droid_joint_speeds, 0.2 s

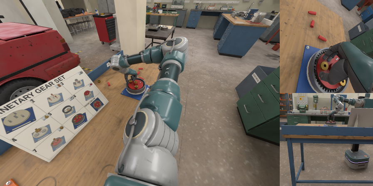R joints 49 107 -68 101 66 -89 123, 260 -645 928, 1 0 -100, -54 -84 -1, 35, tips 14 21 124, 24 71 125, 7 72 125, -10 40 62, -21 39 56. Torso joints 671. Base. Head -78 46. Camera 67 -85 1393, 14 -68 -72, -98 -21 0

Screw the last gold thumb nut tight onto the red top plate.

[0.00, 0.01, 0.01, 0.00, 0.01, -0.01, -0.01, 0.64, 0.000, 0.000, 0.000, 0.000, 0.000, 0.000, 0.000, 0.000, 0.000, 0.000, 0.000, 0.005, -0.002, -0.002, 0.005, 0.000, 0.000, 0.000, 0.00, 0.00, 0.00]
